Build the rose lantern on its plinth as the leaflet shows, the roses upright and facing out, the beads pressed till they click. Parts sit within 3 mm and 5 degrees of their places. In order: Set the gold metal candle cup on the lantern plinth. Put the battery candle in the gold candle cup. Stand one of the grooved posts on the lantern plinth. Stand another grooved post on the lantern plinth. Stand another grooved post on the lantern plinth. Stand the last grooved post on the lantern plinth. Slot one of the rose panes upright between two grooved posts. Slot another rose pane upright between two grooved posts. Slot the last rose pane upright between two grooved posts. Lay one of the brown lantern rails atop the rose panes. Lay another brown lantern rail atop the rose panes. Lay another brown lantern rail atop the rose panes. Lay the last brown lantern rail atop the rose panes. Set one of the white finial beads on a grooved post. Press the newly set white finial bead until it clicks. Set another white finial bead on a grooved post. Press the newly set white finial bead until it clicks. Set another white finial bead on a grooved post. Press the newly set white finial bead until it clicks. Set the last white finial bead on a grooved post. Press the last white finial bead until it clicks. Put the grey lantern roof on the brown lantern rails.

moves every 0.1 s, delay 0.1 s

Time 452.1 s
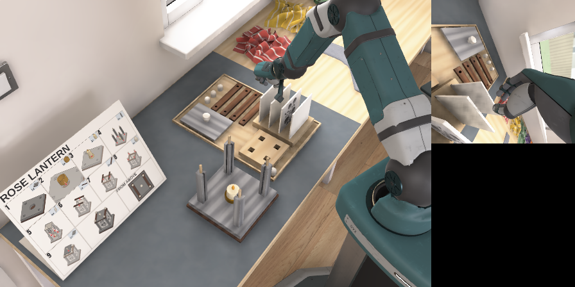C550 R544757527530588537421502561017t515531624i524563625m507562625e569634448

R500517499
R500514500t500504500i500496500m500496500
R500511500
R500508500t500504500i500495500m500496500
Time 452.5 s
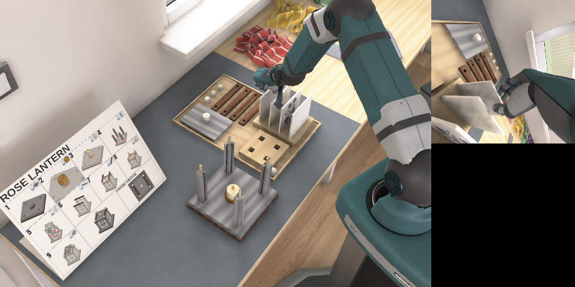C550 R544763527530588537421502561012t515533624i524560625m507560625e568639451

R500505499t500504500i500495500m500496500
Rt500504500i500495500m500496500
R500500500t500504500i500495500m500496500
Rt500504500i500495500m500495500
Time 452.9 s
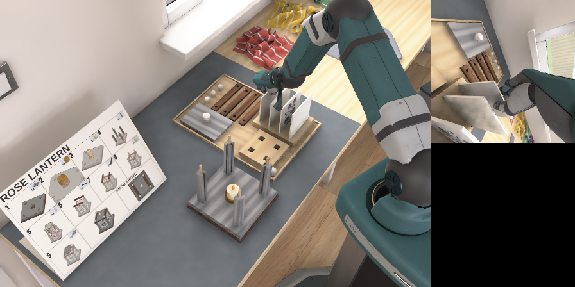C550 R544765527530588537421502561003t516537624i524555626m507555625e568640451

Rt500499500i500499500m500495500
Rt500504498i499498499m500499499
Rt501510496i498497498m499499498
Rt501514496i499496498m499498498
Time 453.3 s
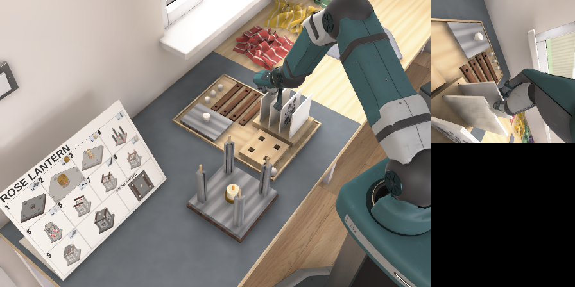C550 R544765527530588537421502561001t516538624i524553625m507554625e568640451

Rt501512496i499495498m499496498
Rt501510497
R500498500t501508497m500496498
R499493500t500506498i499496499m500497499
R497487499500499500500t500505499m500498499
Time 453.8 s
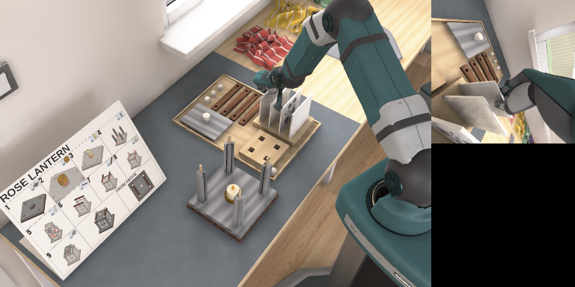C550 R544764527530588537421502561000t516539624i524554625m506554625e568639451

R488478495500497500500t500504499i499497499
R477470492500495500500t500504499
R465468489500494500500t500504499i499498499m500499499
R458471486500493500500t500503499
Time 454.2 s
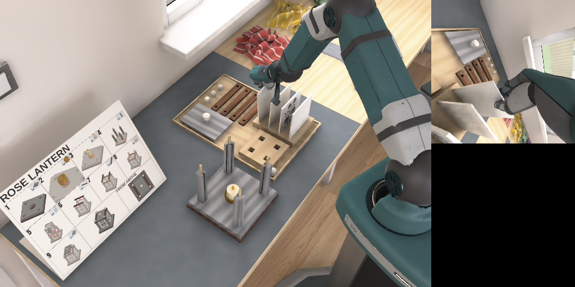C550 R537754525529587539418502557001t515538624i524553625m506554625e565631445

R455474485500492500500
R453475485500492500500
R452474485500492501500
R452474485500492501500t500503499m500499500
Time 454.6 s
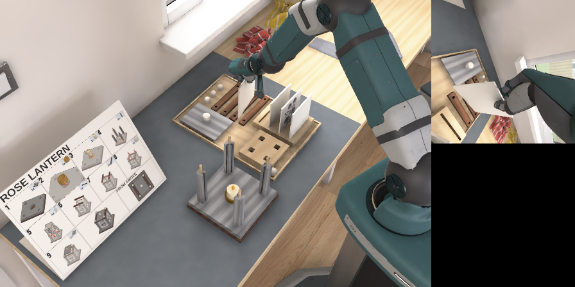C550 R518743519523588542412501547001t515538624i523554625m506554625e559625438

R453475485500492500500i500499500
R452475485500492500500
R452475485500492501500
R453475484500493501500t500502499i500498499
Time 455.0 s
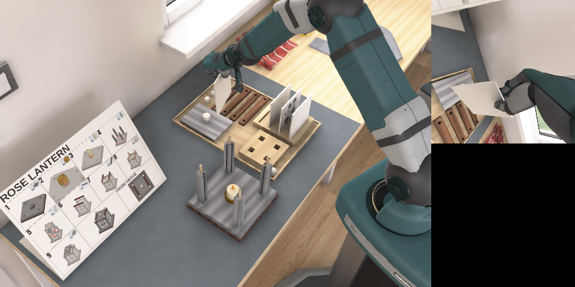C550 R499733513518588545407501536002t515538624i524554626m506555625e553622431

R455477485500493501500
R460479487500494501500
R470485490500495500500
R481490493500497500500
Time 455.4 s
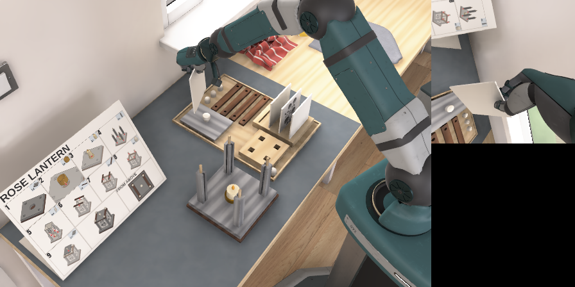C550 R482724508513588546404500527002t515537624i524553625m506555625e549621427

R491496496
hold
hold
hold
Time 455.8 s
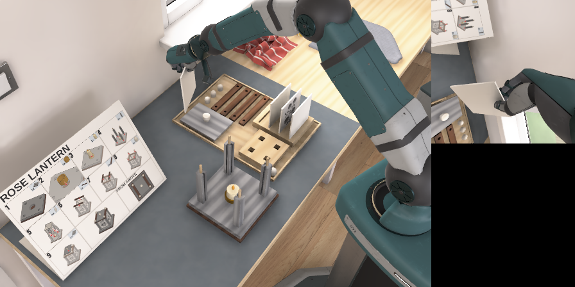C550 R478722506512588546403500526002t515537624i524553625m506555625e548621426

B498500501
B493500505
B486500511
B478500520
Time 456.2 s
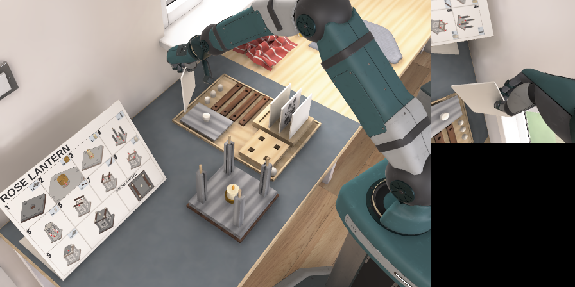C550 R479722507512588546403500526002t515537624i524553625m506555625e551621428

R501499500 B470499529
R500499499 B462498537
B455498542
B449497544
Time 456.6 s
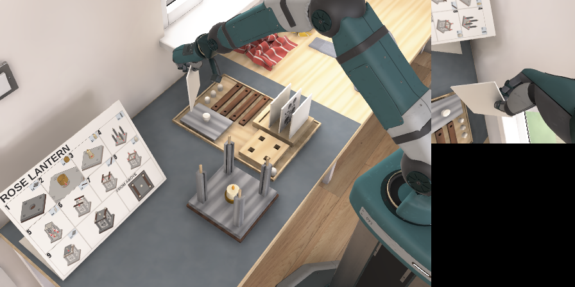C550 R483722506509588547402500519002t515537624i524553625m506555625e560621432

B444496548
B439495551
B435495552
R500500500 B431495552
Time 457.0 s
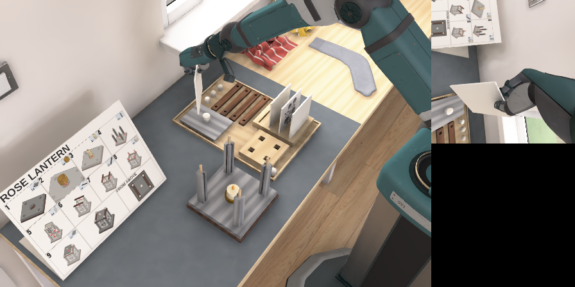C550 R487722504503588548400500506002t515537624i524553625m506555625e574621440

B428495553
B426494553
B425494553
R500499500500500500500 B425495550
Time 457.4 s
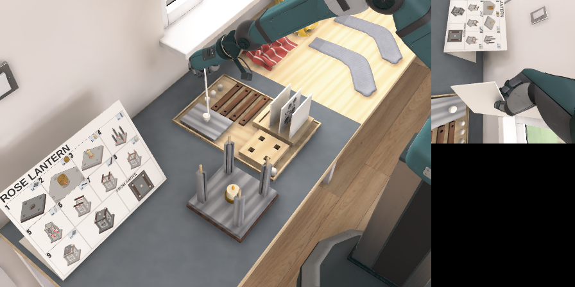C550 R493722501495588547400500490002t515537624i524553625m506555625e589621453

B425495549
B427495549
B430495548
B434496544
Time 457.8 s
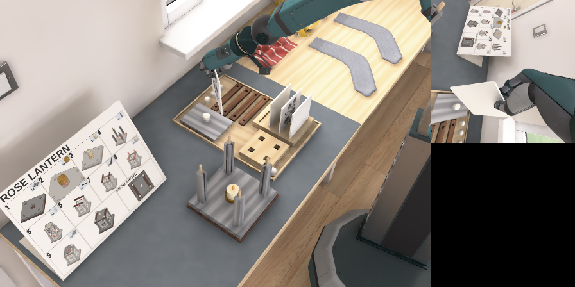C550 R501722503488588546403500475002t515537624i524553625m506555625e603621469

B437496541
B442497539
R500500500 B447497535
B454498530
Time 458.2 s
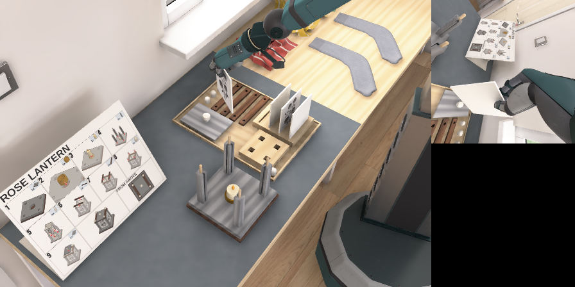C550 R507722504482588544407500463002t515537624i524553625m506555625e612621483

B460498525
B467498520
B474499514
R500500500 B482499506
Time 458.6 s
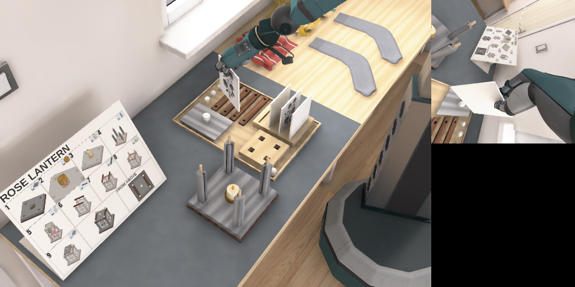C550 R510722504478588542411500455002t515537624i524553625m506555625e616621492

B491499502
hold
hold
hold
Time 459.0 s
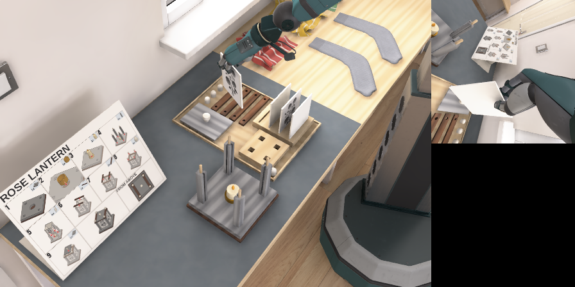C550 R511722508478588543411500455002t515537624i524553625m506555625e617621494

hold
hold
hold
hold
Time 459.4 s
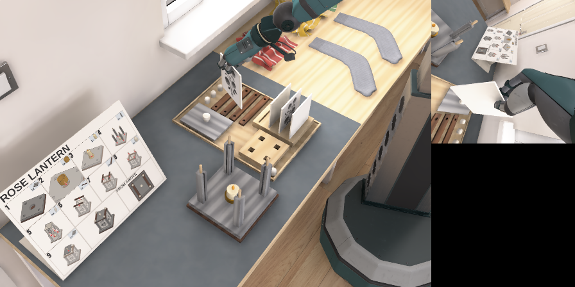C550 R511722507478588543411500455002t515537624i524553625m506555625e617621494

hold
Rt501503500i500499500m500498499
hold
R500499500 B500500500
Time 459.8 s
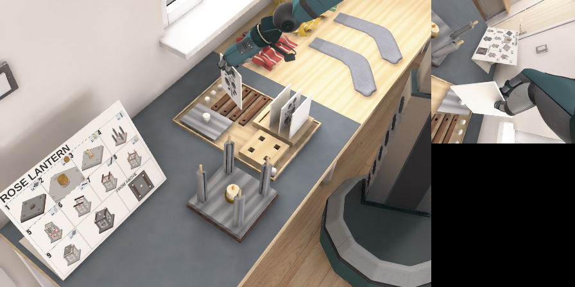C550 R511722507478588542411500454002t515537624i524554626m506554625e617621494

R500493500
R500486499
R500474494500499500500
R499466486500498500500
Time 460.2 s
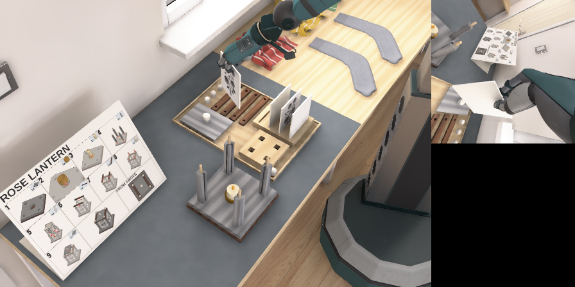C550 R511718506478588542411500454002t516538625i524554626m506554625e619618493

R498473469500495501500
R496488453500493501500
R494498444500491501500
R494500443500491501500
